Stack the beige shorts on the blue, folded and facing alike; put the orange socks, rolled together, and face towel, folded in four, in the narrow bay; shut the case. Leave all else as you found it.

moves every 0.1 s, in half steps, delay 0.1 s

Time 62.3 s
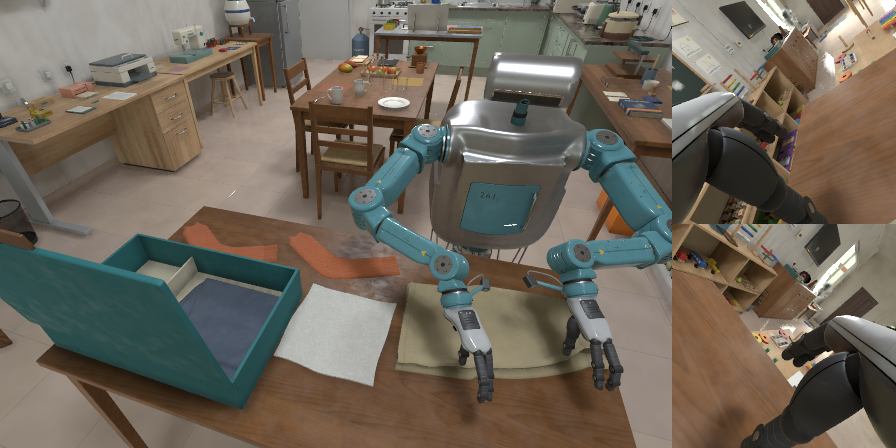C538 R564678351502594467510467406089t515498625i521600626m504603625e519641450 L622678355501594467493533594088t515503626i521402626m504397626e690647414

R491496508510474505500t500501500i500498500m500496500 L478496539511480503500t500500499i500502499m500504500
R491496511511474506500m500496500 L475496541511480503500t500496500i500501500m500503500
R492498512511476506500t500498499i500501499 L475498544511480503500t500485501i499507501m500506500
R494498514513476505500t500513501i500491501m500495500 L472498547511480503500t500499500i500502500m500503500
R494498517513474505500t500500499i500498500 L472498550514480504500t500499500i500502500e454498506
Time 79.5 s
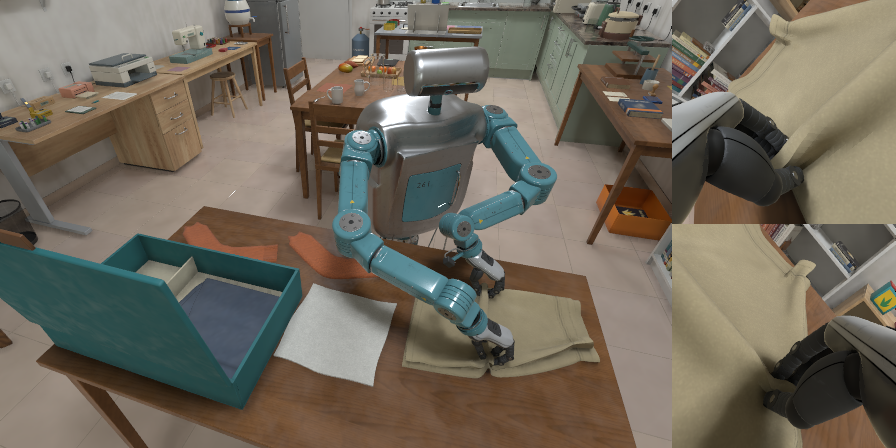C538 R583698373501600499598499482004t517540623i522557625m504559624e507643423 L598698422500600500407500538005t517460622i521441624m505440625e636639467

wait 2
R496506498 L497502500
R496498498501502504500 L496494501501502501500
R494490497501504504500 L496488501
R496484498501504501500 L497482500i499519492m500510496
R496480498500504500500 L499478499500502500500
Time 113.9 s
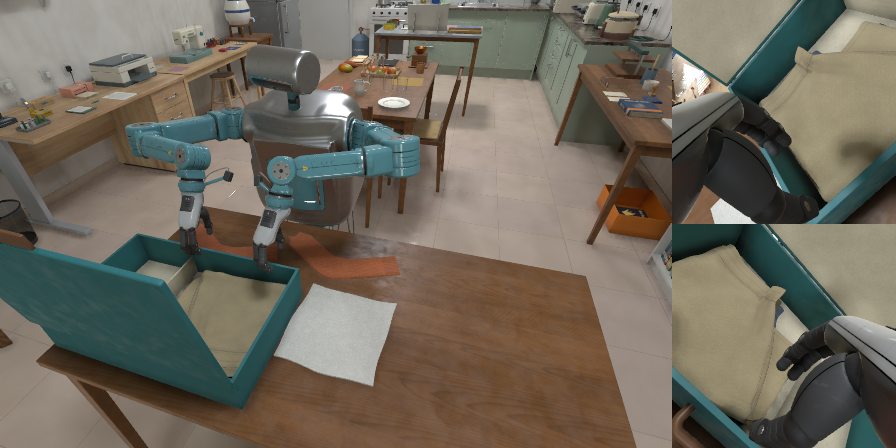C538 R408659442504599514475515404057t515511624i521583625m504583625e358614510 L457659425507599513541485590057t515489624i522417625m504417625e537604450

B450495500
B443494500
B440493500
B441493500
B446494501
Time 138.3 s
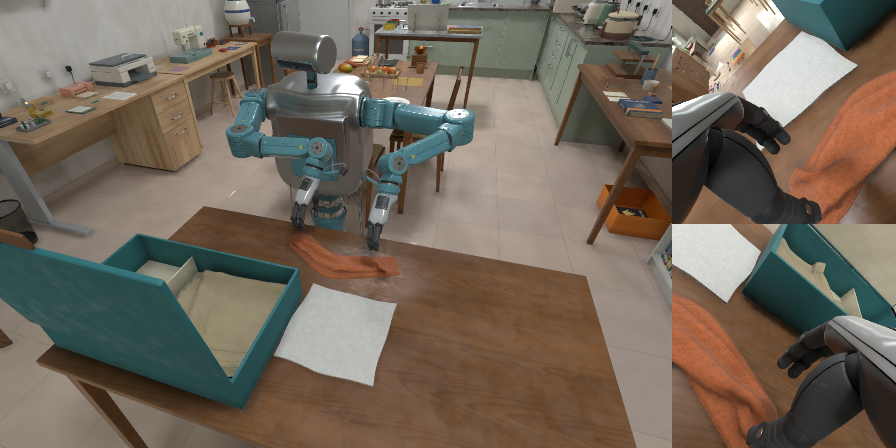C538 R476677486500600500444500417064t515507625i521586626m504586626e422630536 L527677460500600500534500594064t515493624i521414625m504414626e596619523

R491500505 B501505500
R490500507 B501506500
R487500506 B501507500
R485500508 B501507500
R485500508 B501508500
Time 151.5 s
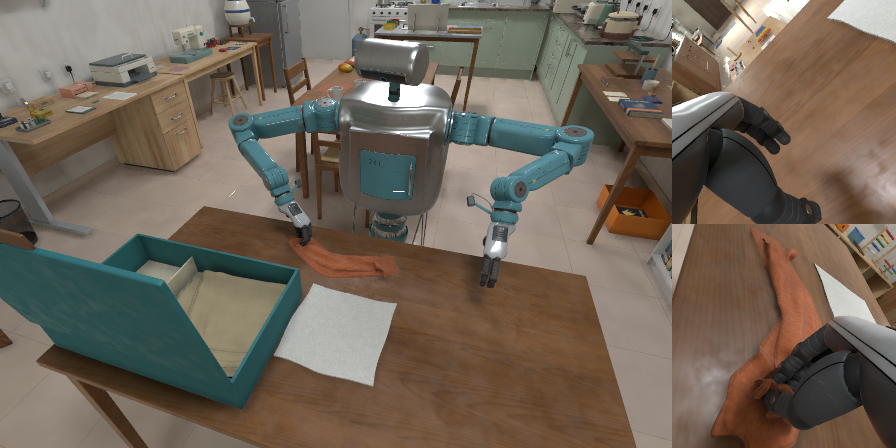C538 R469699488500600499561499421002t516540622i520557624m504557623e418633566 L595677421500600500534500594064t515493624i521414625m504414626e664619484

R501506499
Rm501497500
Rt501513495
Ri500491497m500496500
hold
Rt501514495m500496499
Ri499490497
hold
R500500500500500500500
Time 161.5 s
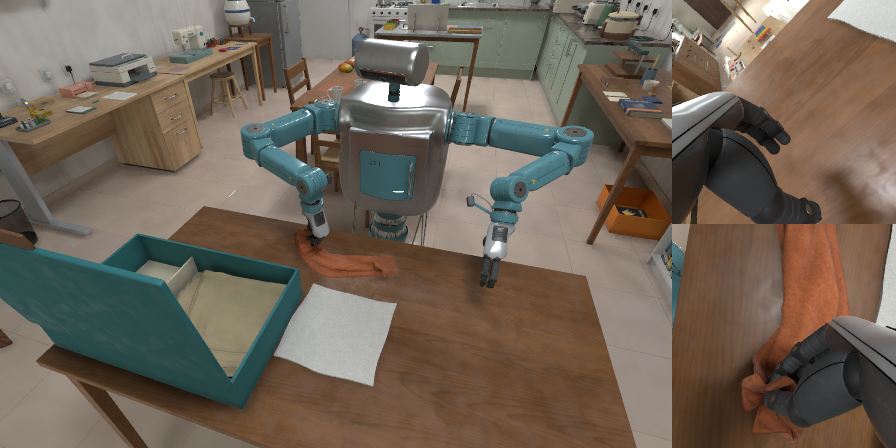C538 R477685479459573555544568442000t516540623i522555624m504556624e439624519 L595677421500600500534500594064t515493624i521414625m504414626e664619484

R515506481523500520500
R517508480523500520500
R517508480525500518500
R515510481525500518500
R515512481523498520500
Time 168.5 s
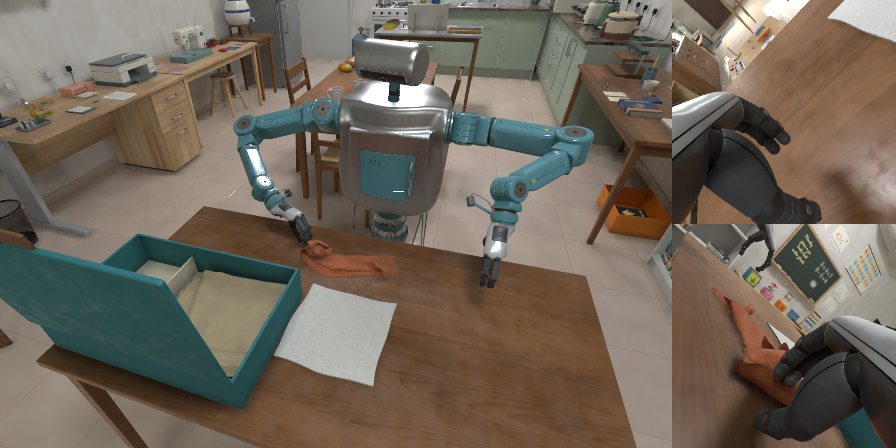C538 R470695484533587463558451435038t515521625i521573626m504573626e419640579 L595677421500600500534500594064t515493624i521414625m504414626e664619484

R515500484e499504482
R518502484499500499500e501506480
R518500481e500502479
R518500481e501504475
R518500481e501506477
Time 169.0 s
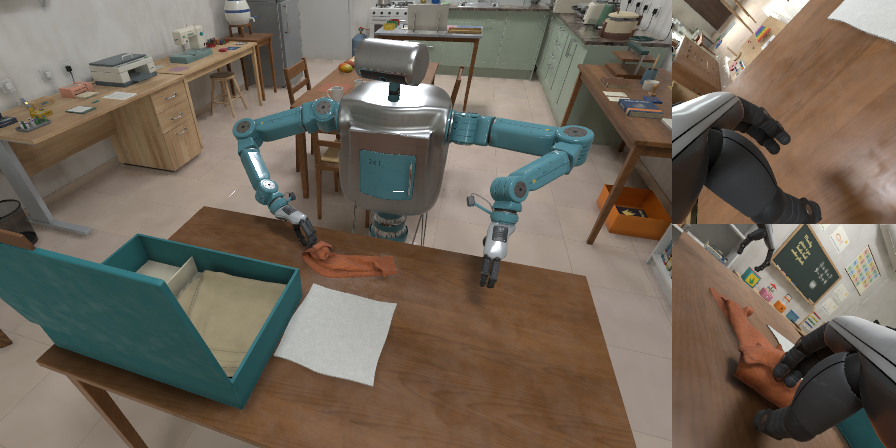C538 R475695479533586462557450435038t515521625i521573626m504573626e419641574 L595677421500600500534500594064t515493624i521414625m504414626e664619484

R512500486
R503500494
hold
hold
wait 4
R503500494500498500500t500499500i500501500m500501500
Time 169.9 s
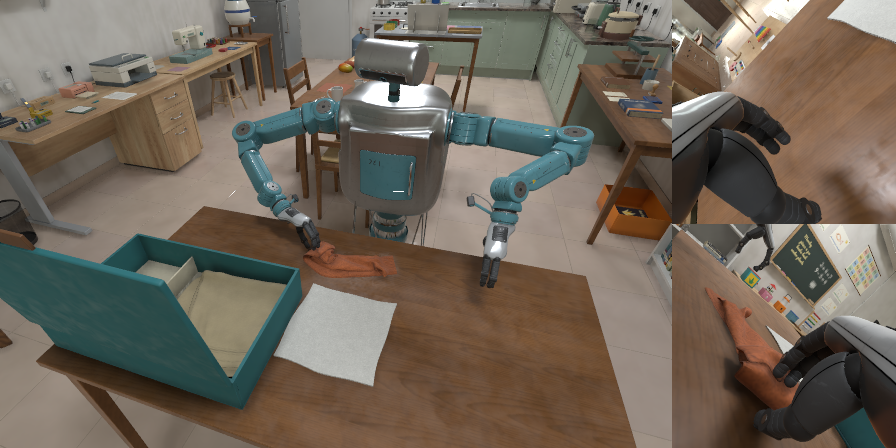C538 R477695477533587462557450435038t515521625i521573626m504573626e419642571 L595677421500600500534500594064t515493624i521414625m504414626e664619484

R508500488500494500500
R511500485500494500500t500498500i500502500m500502500
R511500485497494500500
R511500485497494500500t500498500i500502500m500502500
R509500486499494499500
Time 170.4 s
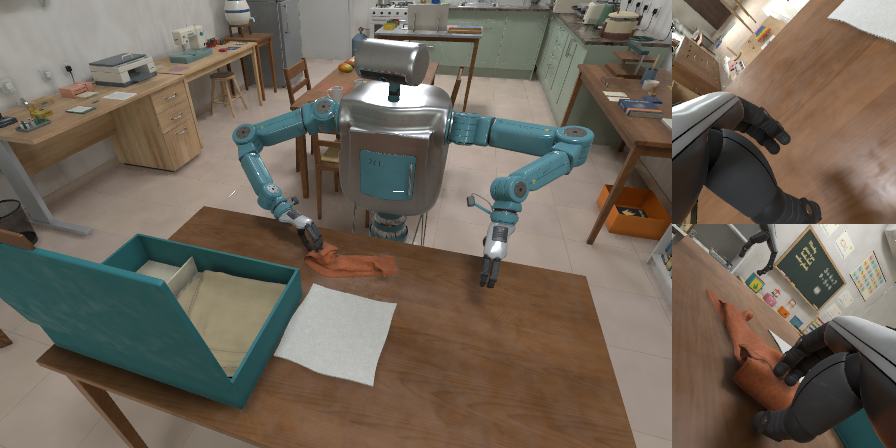C538 R479695474535586463560449438041t515519625i521575626m504575626e419643567 L595677421500600500534500594064t515493624i521414625m504414626e664619484

R506500492
R503500497500498500500
hold
hold
R500502500t500502500i500498500m500497500
R501502499t500505500i500496500
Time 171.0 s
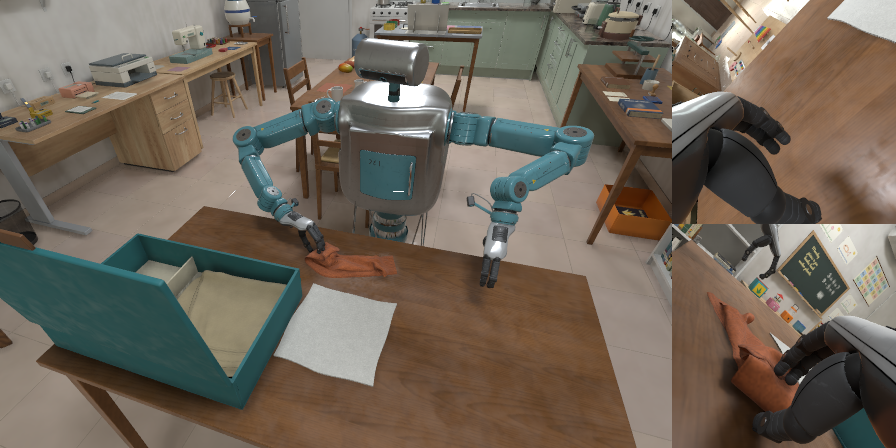C538 R480695472536586464562449440043t515518625i521576626m504576626e420645565 L595677421500600500534500594064t515493624i521414625m504414626e664619484

R501504499t500505499i500497499m500499499
R501504499t500508498i500495499m500498499
R501504499t501511498i500493499m500496499
Rt500503500i500496500m500496500
R500502497t500500501i500497501m500496501
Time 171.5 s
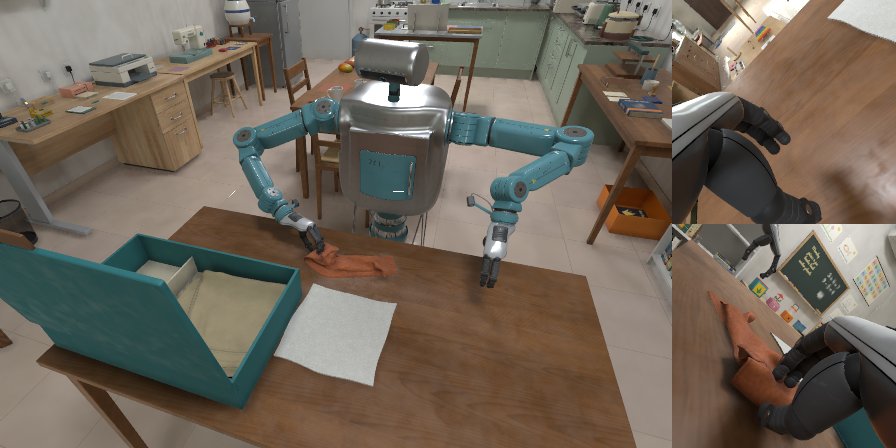C538 R480696472536586464561449440026t516529623i521568625m504571625e420645564 L595677421500600500534500594064t515493624i521414625m504414626e664619484

R502504496t499500501i500497501m500496501
R503504497i500496500m500496500
Rt500504500i500494500m500494500
R501502499t500504500i500494500m500495500
R501504499t500504500i500494500m500495500
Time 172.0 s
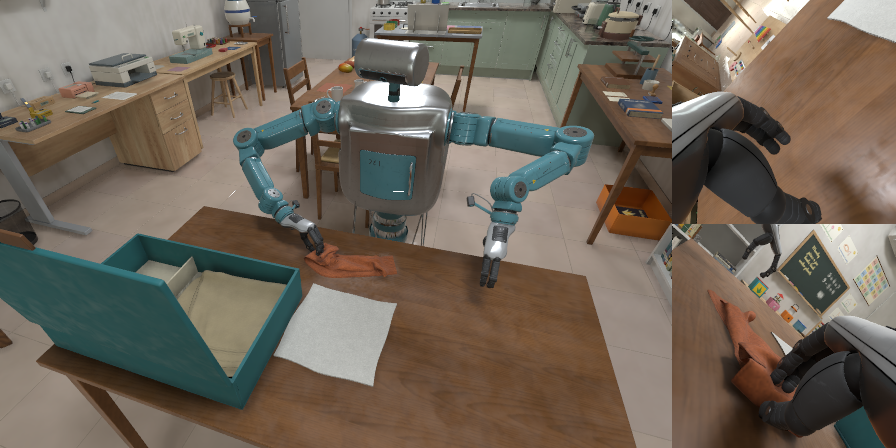C538 R481696471536586464561449440019t515530624i521563626m504564626e420646564 L595677421500600500534500594064t515493624i521414625m504414626e664619484

R501504499t500504500i500495499m500494499
R501504499t500504500i500493499m500494500
R501504499t500505500i500493500m500495500
R501504499t500506500m500495500
Rt500506500i500492499m500494500
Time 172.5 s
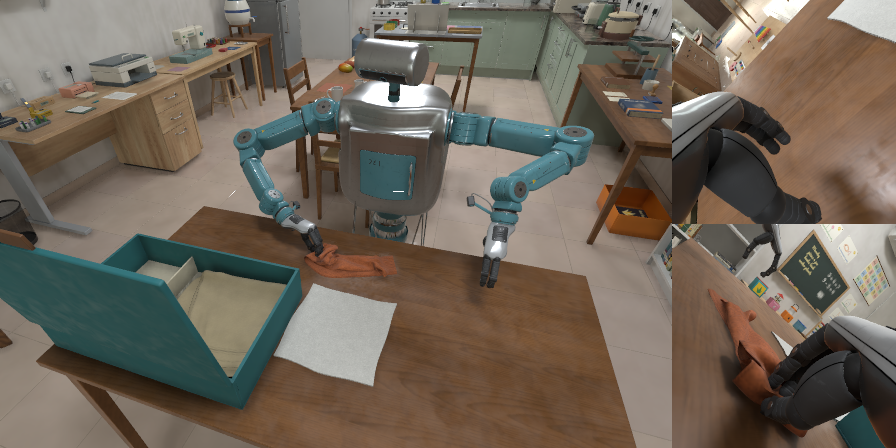C538 R481697471536586464561449440009t515534625i522557627m504557626e421646563 L595677421500600500534500594064t515493624i521414625m504414626e664619484

Rt500507499m500494499
Rt500503499i499495498m500493499
Rm500493499
Rm500493499
Rt501510498i499492498m500497498
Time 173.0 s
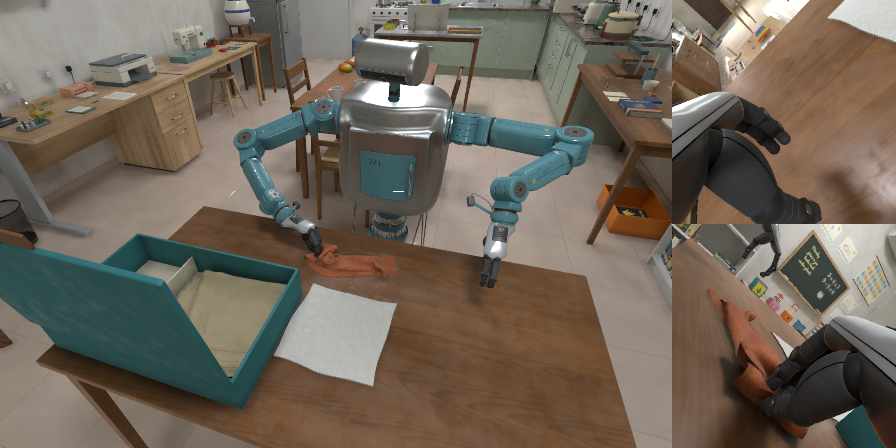C538 R481697471536586464561449440005t515534625i521555626m504552627e421646563 L595677421500600500534500594064t515493624i521414625m504414626e664619484

Rt501514496i499490497m501497497
Rt502517495i499488496m501496496
Ri499488496
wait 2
R501492499507498507500t502520493i499485494m500493497
R504480496515498513500t502521493
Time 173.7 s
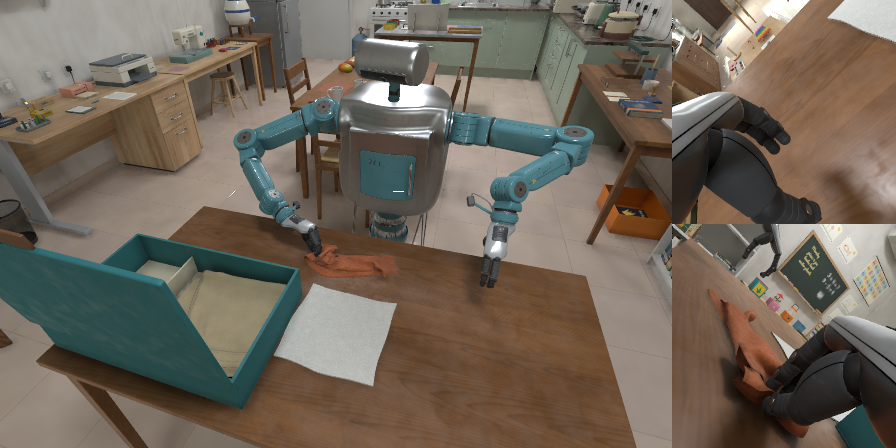C538 R481697471536586464561449440003t515536625i521554627m504553626e421646563 L595677421500600500534500594064t515493624i521414625m504414626e664619484

R506474495518498516500
R507472496516496518500
R506474495516496518500e502434458
R507476493517496519500
R509476492519496521500
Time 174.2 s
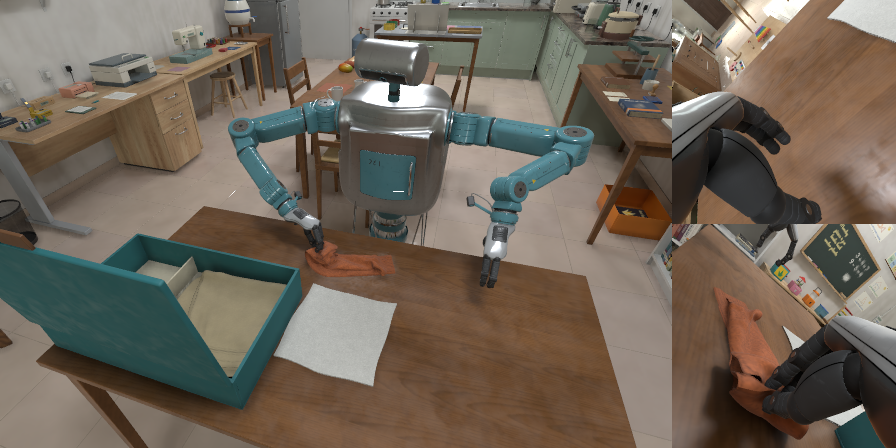C538 R482691470525594477569466436001t515537625i522552626m503552626e419631554 L595677421500600500534500594064t515493624i521414625m504414626e664619484

R509476492520494522500
R510478491520492525500
R513480491520492525500
R515482489520492525500
R515484489520492525500
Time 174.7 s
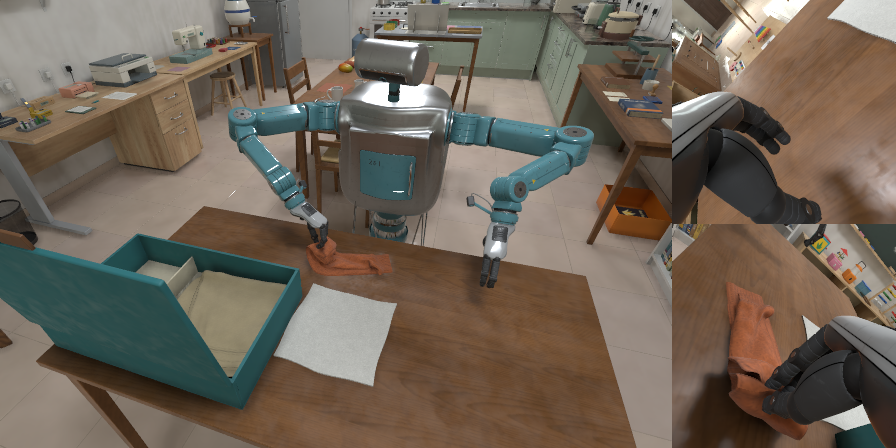C538 R484686469506600495577492437000t515536625i522552626m504552626e424618541 L595677421500600500534500594064t515493624i521414625m504414626e664619484

R516486488519492524500
R518492487519492524500
R519496488517490525500e550470442
R519500488516488526500e555470442
R520502487514488528500
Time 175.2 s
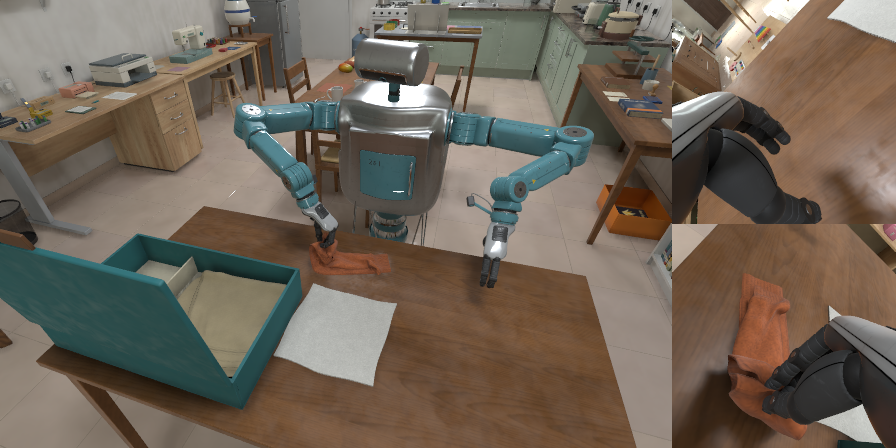C538 R488683466483598512580520444000t515537625i522552626m504551626e434610527 L595677421500600500534500594064t515493624i521414625m504414626e664619484

R522504486516488526500
R523504487514488525500
R523506487514488525500
R523506487514488528500
R525506488514488528500
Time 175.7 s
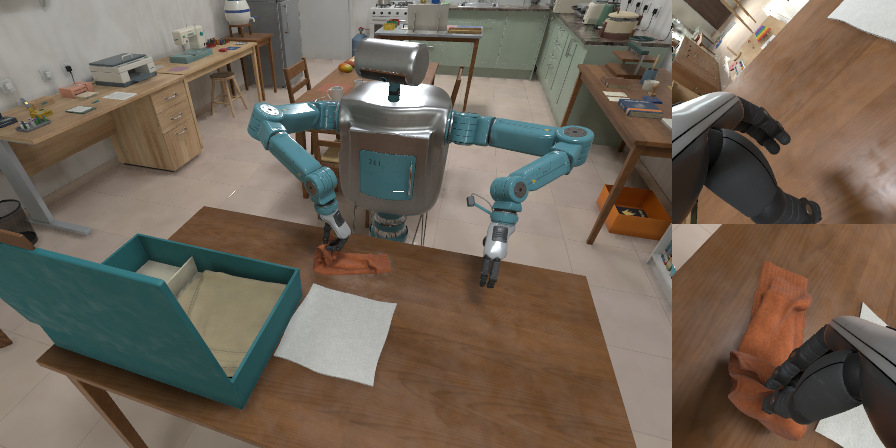C538 R492684463460589522578546457000t515537625i522552626m504551626e449607513 L595677421500600500534500594064t515493624i521414625m504414626e664619484

R526508490512488525500
R526510490510488523500
R526514490507486523500
R526518490507486523500e559528473
R526520490507488523500
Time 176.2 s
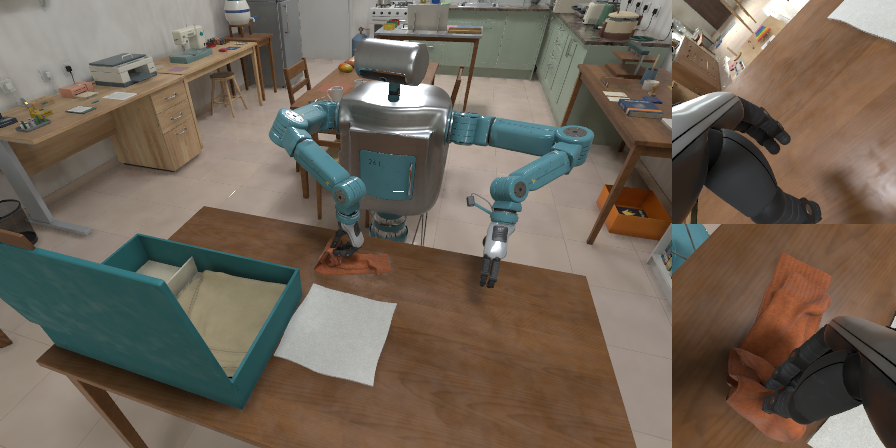C538 R498685460438575525569566472000t515537625i522552626m504551625e467608503 L595677421500600500534500594064t515493624i521414625m504414626e664619484

R524520491508488520500
R517512495504492513500
hold
hold
hold
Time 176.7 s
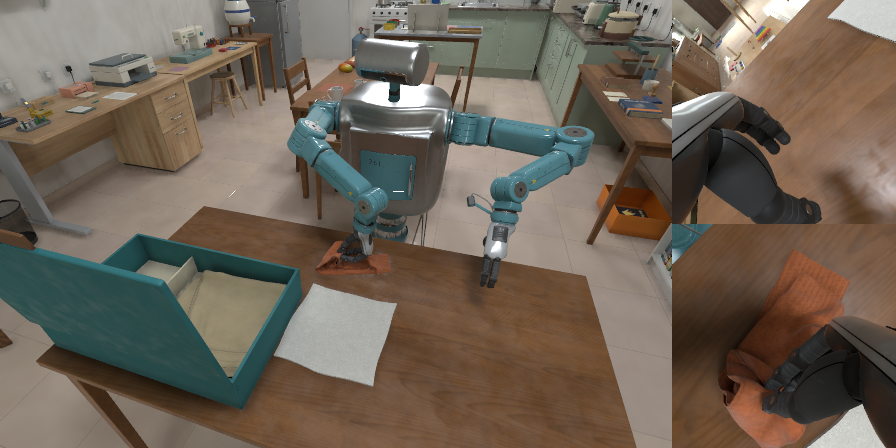C538 R502689459427564523561577480000t515537625i522552626m504551625e478614499 L595677421500600500534500594064t515493624i521414625m504414626e664619484

hold
hold
R500498500501500499500t502518494i498489496m501496498e493510501
R500496500t501512496i499494497m501499498e490514501
R500498500500500497500t501500498i499507500m500507499e486514502
R500498500t500502499i500502499m500503500e490508501
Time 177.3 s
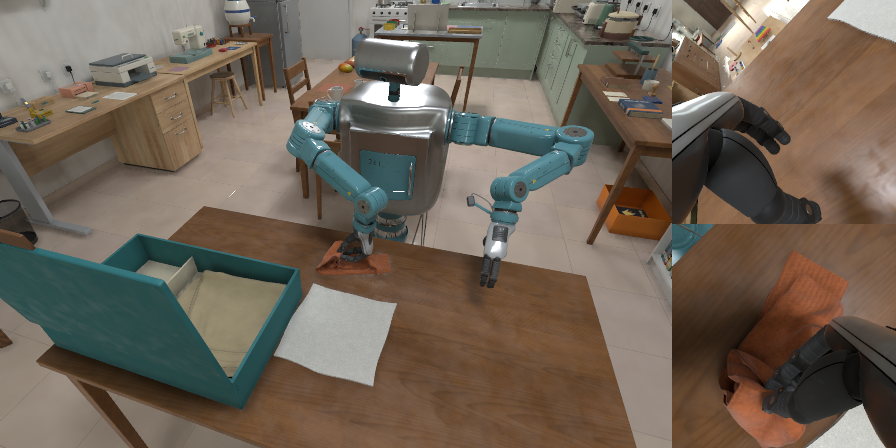C538 R502688459427565524562576481000t515537625i521552626m504552625e477615499 L595677421500600500534500594064t515493624i521414625m504414626e664619484

R500496500t500496499i499507499m500508500e491506502
R501498499499500499500t500497500i500504499m500504500e496500501
Rt501491500i500510499m500508500
R501500499499500496500t500497500i500504500m500503500
R504498499498498491500t500494500i500505500m500506500
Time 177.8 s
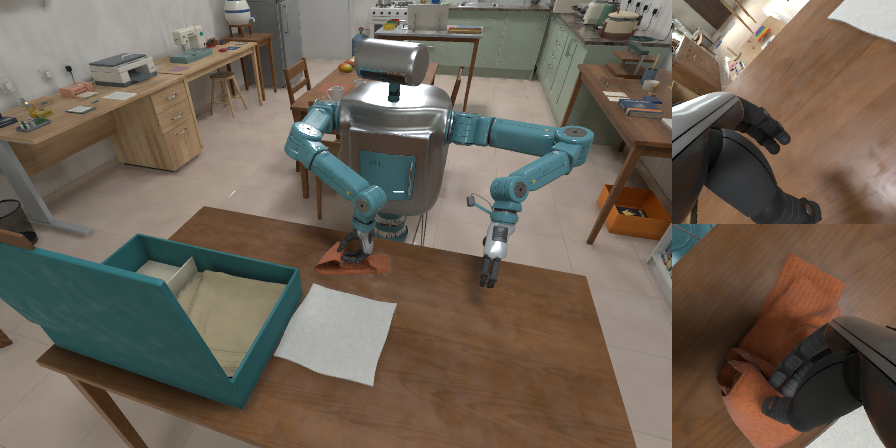C538 R503688458429566523563575480013t515533624i521561625m504561625e475616499 L595677421500600500534500594064t515493624i521414625m504414626e664619484

R510500499496496487500t500497500i500502501m500503500
R514500498497496484500t500497500i500503500m500503500
R519500497497498484500t500498500i500502500m500502500
R520500495497498484500i500501500
R520502495497496484500t500497500i500502500m500503500
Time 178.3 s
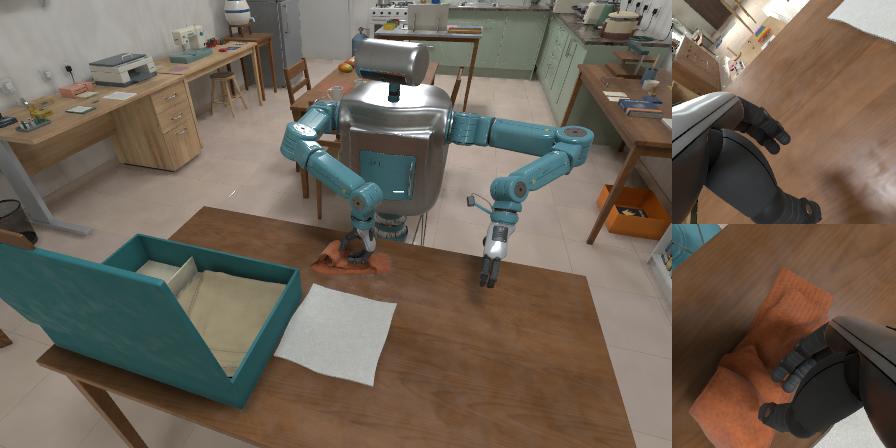C538 R506688458436574519571567479024t515528624i521567625m504566625e472617500 L595677421500600500534500594064t515493624i521414625m504414626e664619484

R520498495494496481500
R516494497494498478500t500497500i500503500m500503500
R516490497494498476500t500497500
R516488497494496473500t500497500i500503500m500503500
R513484499494496473500t500497500i500503500
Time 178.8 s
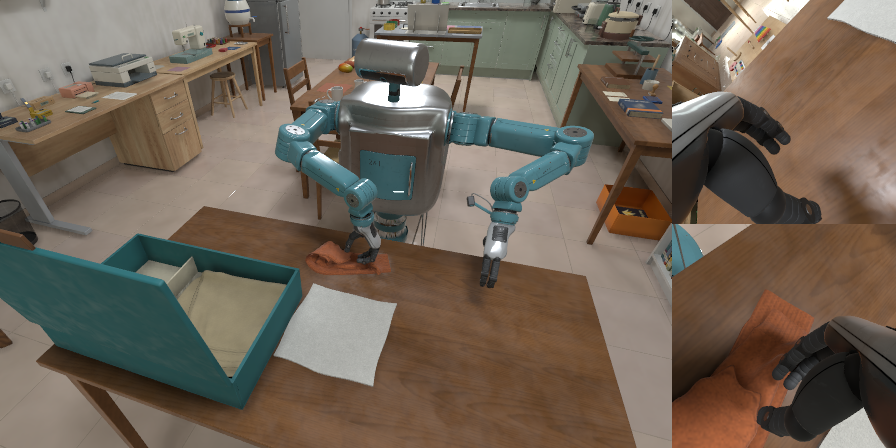C538 R511687456450585514583552479031t515524624i521570625m504570625e466618502 L595677421500600500534500594064t515493624i521414625m504414626e664619484

R506482500494498476500t500497500i500503500m500503500e464500517
R499482501493498474500e458502519
R493480501493500471500t501497500i500502500m500503500
R484478503494500470500m500502500
R480474505494500470500t500497500i500503500m500502500
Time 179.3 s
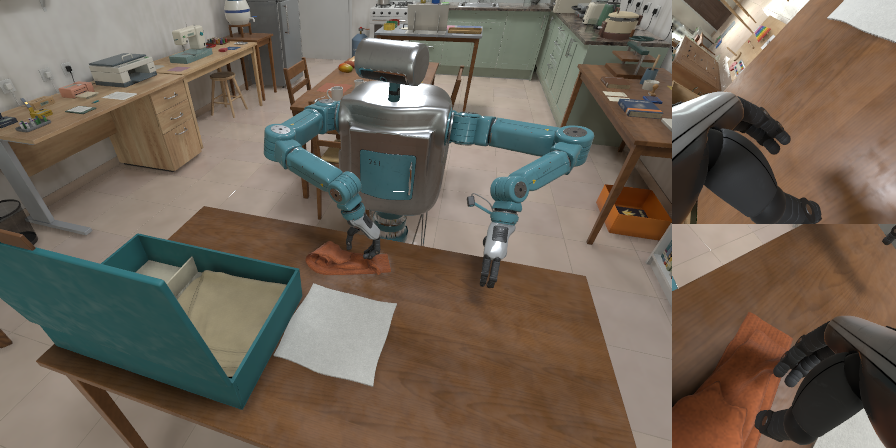C538 R513683456471596507593529478039t515520624i521574625m504574625e456620507 L595677421500600500534500594064t515493624i521414625m504414626e664619484

R476472506494500470500
R473472506494500473500
R479482503495500483500
hold
hold
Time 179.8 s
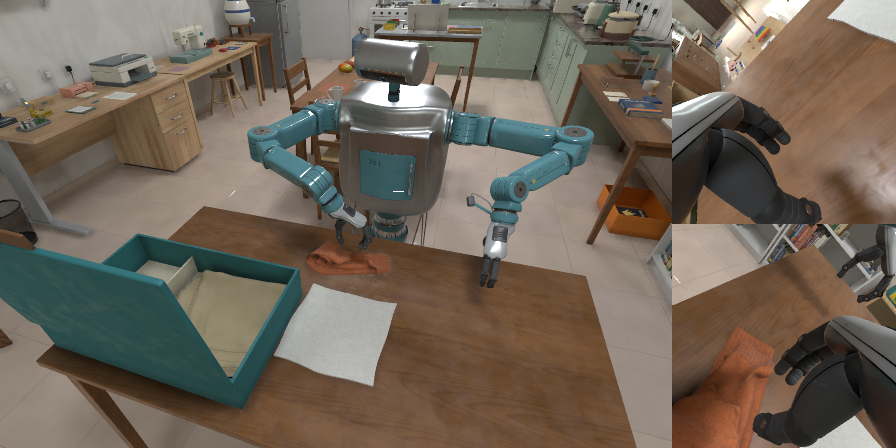C538 R508677457495600501597505477044t515517624i521576625m504576625e443624515 L595677421500600500534500594064t515493624i521414625m504414626e664619484

hold
hold
R480504513501504499500m500501500
R461506525502508496500t500499500i500501500e461500535
R452510530500510494500
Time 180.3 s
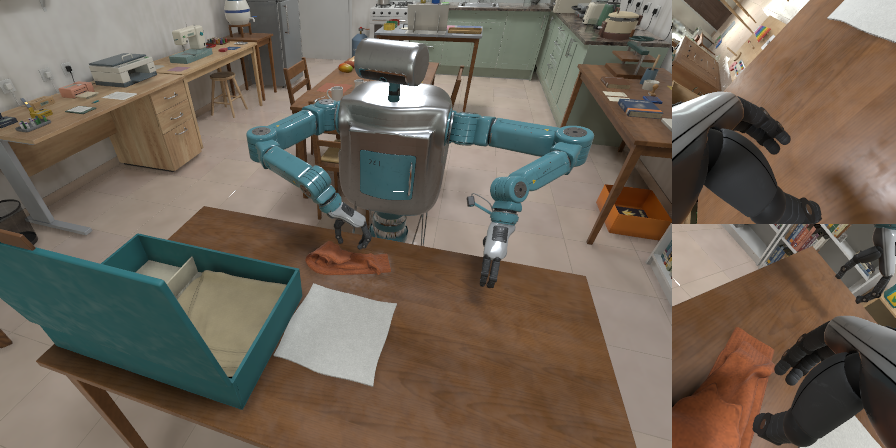C538 R507677458495600501597505476044t515517624i521576625m504576625e442624516 L595677421500600500534500594064t515493624i521414625m504414626e664619484

R456512526499510496500t500499500m500501500
R464514522499510496500
R471514518499510496500
R477518516500508497500
R481522512
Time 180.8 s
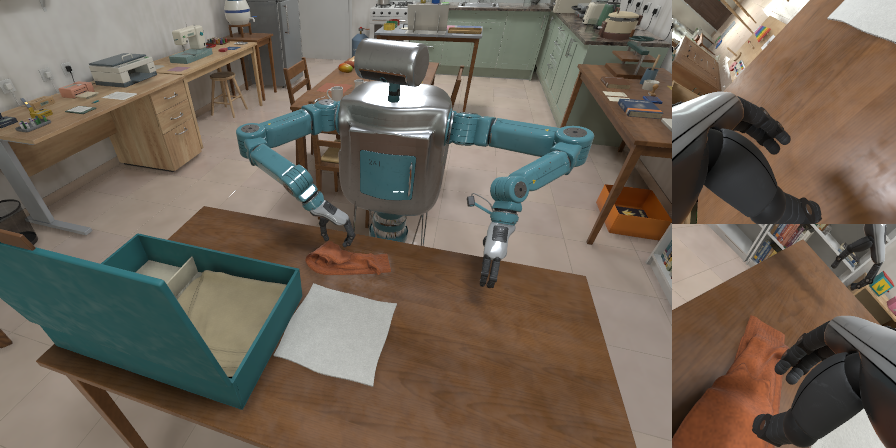C538 R497680465500600501595501467046t515516624i521577625m504577625e432626527 L595677421500600500534500594064t515493624i521414625m504414626e664619484

R485526511500502500500
R487528509500504500500
R491528508
R494528505
R497526503500502500500e500504503
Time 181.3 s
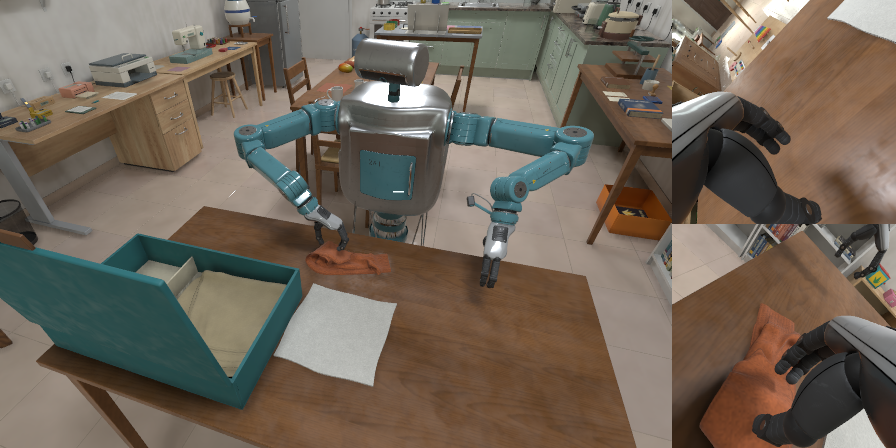C538 R493687467500600501593500464046t515516624i521577625m504577625e429630531 L595677421500600500534500594064t515493624i521414625m504414626e664619484

R497522500
R500518500
R500520500
R500516500
R500514500
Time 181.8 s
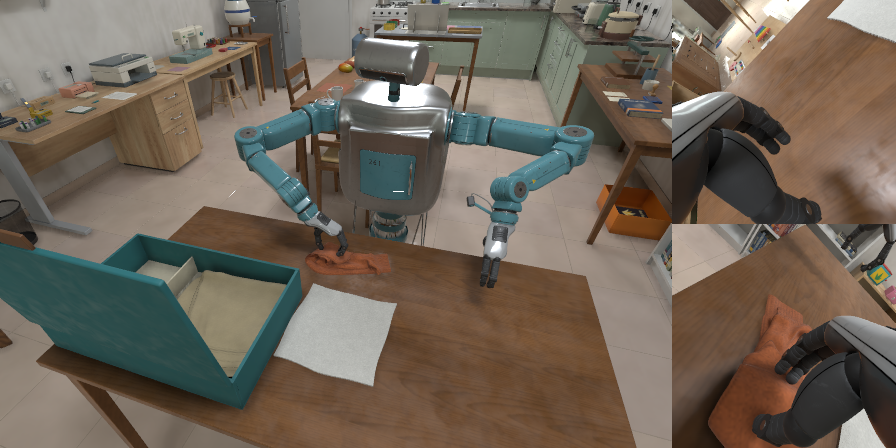C538 R492693468500600501593500463046t515516624i521577625m504577625e429632532 L595677421500600500534500594064t515493624i521414625m504414626e664619484

R500510500
R500504500
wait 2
Rt500501500
Rt501507500i500496500m500498500
Rt501513498i500492499m500496499
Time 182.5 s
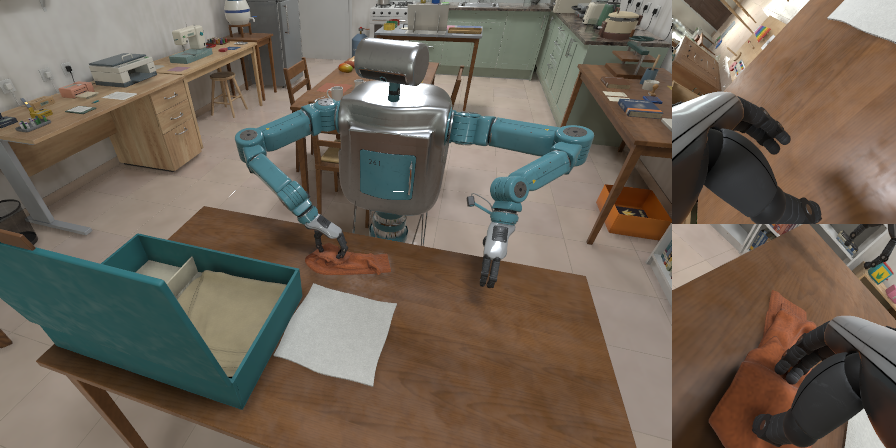C538 R492695468500600501593500463046t515517624i521577625m504577625e430633532 L595677421500600500534500594064t515493624i521414625m504414626e664619484

Rt501516497i499490499m500494499
Rt501513497i499491498m500494499
Rt500509498i500493499m500494499
R499498499t500506499i500495499m500495499
Rt500505500i500496500m500496500
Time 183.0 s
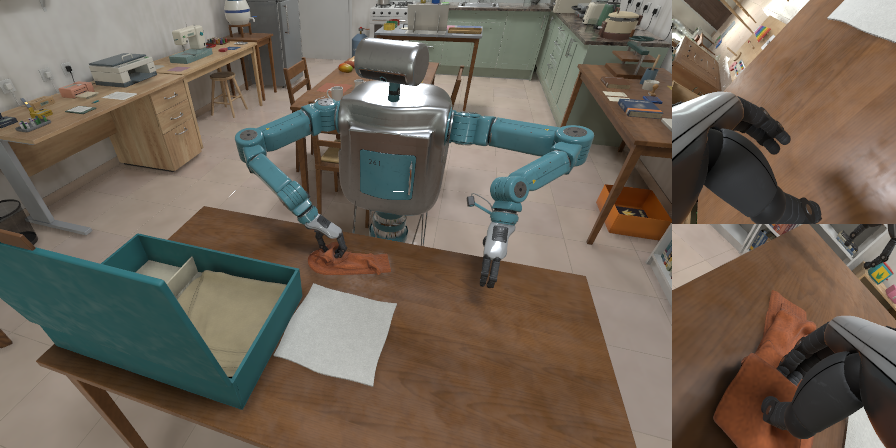C538 R492695468500600501593500463019t516534621i521565623m504570624e430633532 L595677421500600500534500594064t515493624i521414625m504414626e664619484

Rt500504500i500496500m500496500
Rt500505499i500496499m500496500
Rt500505499i500495499m500496500
Rt500506499i500495499m500496500
hold
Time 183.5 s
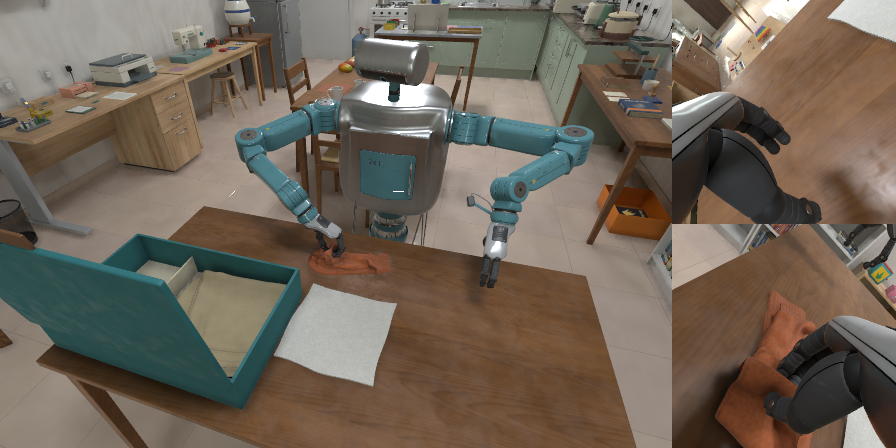C538 R492694468500600501593500463010t516538621i521561623m504564624e430632531 L595677421500600500534500594064t515493624i521414625m504414626e664619484

Rt501506498i500495499m500497499
Rt501507498i500494499m500496499
hold
hold
Rt500508497i499493498m501497499
hold
Rm500497499
Ri500493498
hold
hold
Rt501509497m500497499
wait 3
R499488499503500506500m501497499
R499476499504500513500
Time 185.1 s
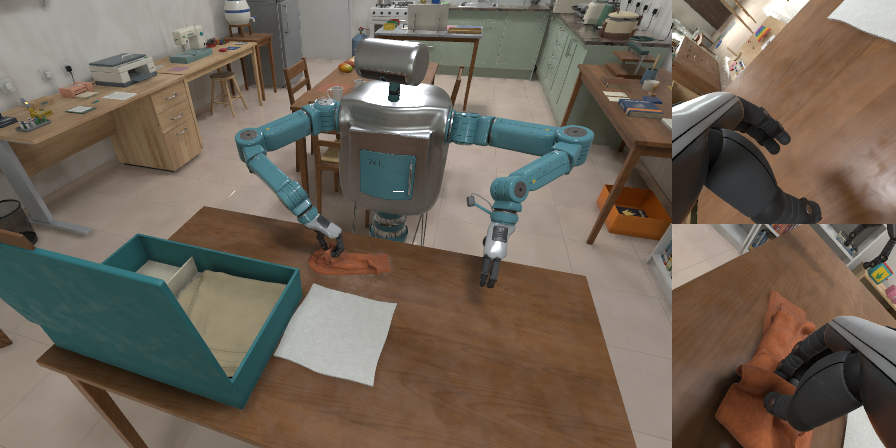C538 R492694468500600501593500463006t516539622i521559624m504560624e430632531 L595677421500600500534500594064t515493624i521414625m504414626e664619484

R500470500506500516500
R499472501506500516500
R499476499506500516500
R500480500506498516500
R501484499507498523500i500493498
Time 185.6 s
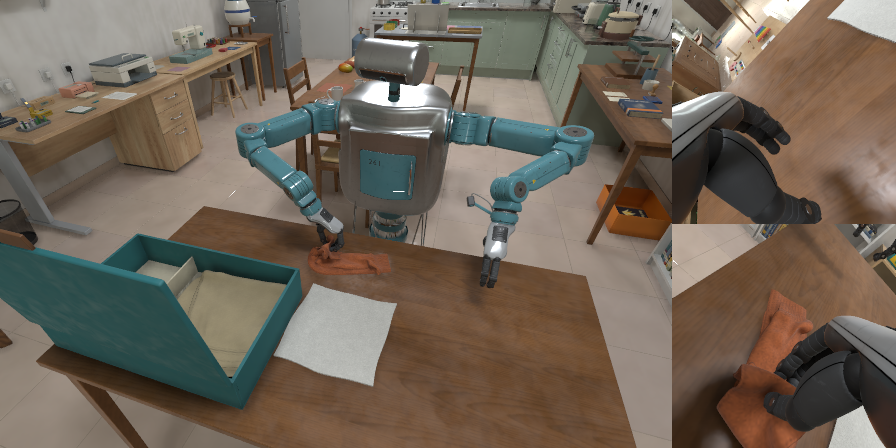C538 R491688468488599506592514463006t516538622i521559624m505560624e432626528 L595677421500600500534500594064t515493624i521414625m504414626e664619484

R503486497510500529500m500497499
R504486496511500530500t501510497e539460459
R504488496513500532500
R503490497511498533500
R504492499510498532500i499493497m500497499
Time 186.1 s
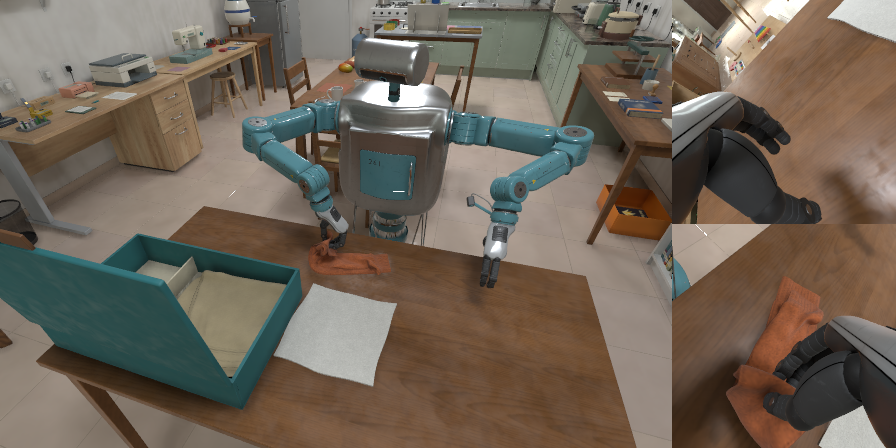C538 R491684467464592514586539467006t516538623i521558624m505559624e440618518 L595677421500600500534500594064t515493624i521414625m504414626e664619484

R503492497511498530500t501511496
R504494496513500532500
R504498496513500532500
R503500497511498530500i500493498
R501500499506498519500
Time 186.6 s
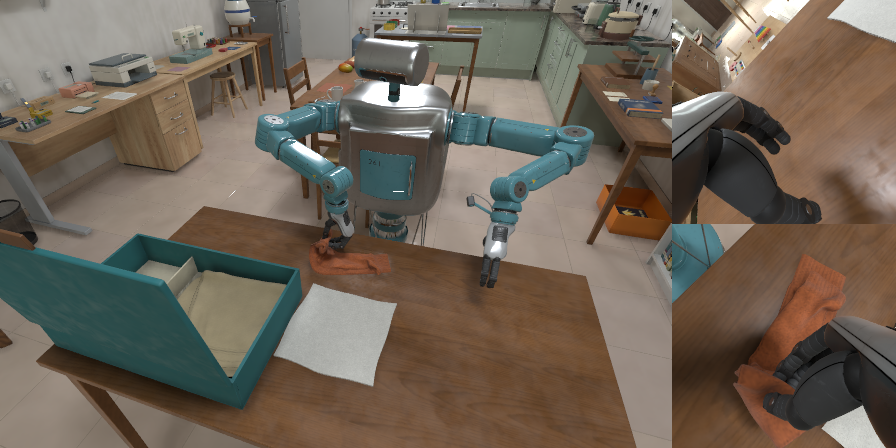C538 R491682467440576523572565473006t516538623i521558624m505559624e453613509 L595677421500600500534500594064t515493624i521414625m504414626e664619484

hold
hold
Rm500497500
hold
R501504499501500504500
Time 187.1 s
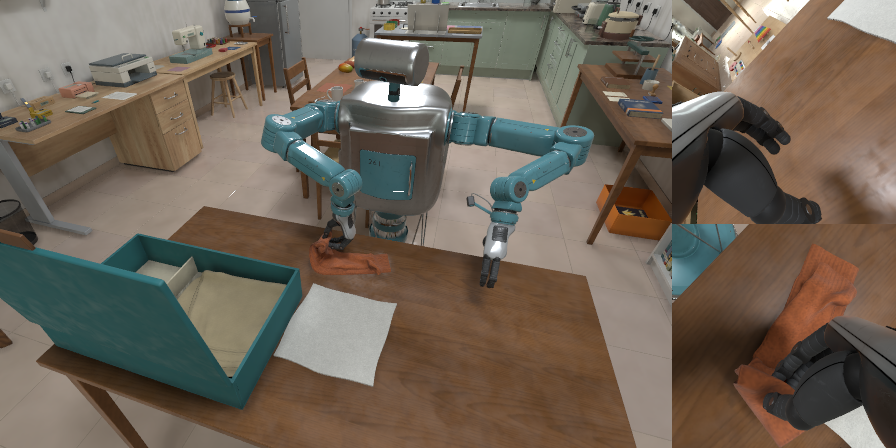C538 R491681467434571525566571476006t516538623i521558624m505559624e457612507 L595677421500600500534500594064t515493624i521414625m504414626e664619484

R503508500504498513500m500497499
R504512499506498519500t501512496
R506512497506496519500e541500482
R507512496506496519500i499493498m500497499
R507512496505496520500
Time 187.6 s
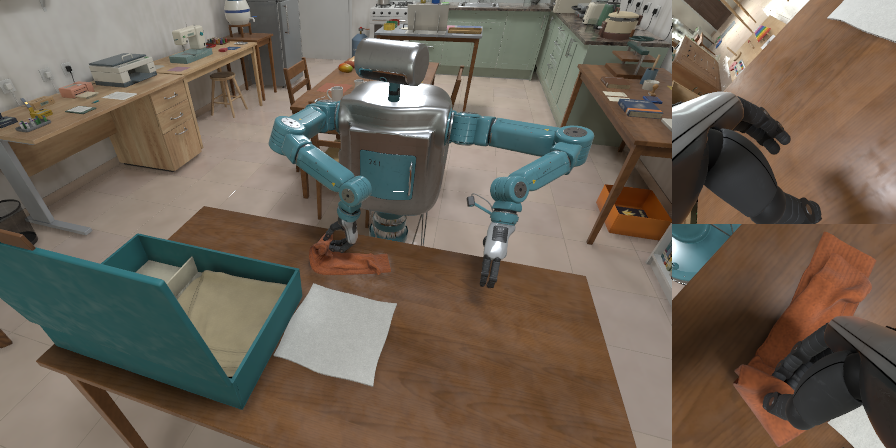C538 R491683467425561526557580480005t516538623i521558624m504558624e463613504 L595677421500600500534500594064t515493624i521414625m504414626e664619484

R510514496503496516500i499492498m500496499
R510512496501496504500
R510512496500496497500t501513496i500492497
R512512495499496493500i500492497
R515512492497494494500m500496498
